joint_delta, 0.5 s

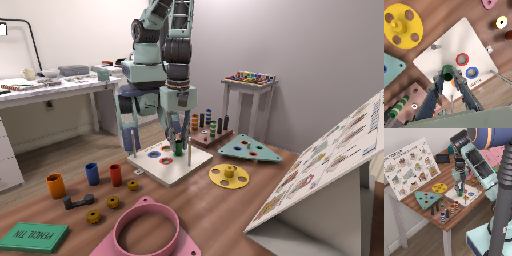R joints -13 55 -29 90 35 44 -31, 572 -71 834, 0 0 -100, -1 -100 0, 25. Torso joints 389. Base. Camera 1118 -315 1153, -81 43 -40, 46 89 2

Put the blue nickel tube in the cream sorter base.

R499497499501499501501510
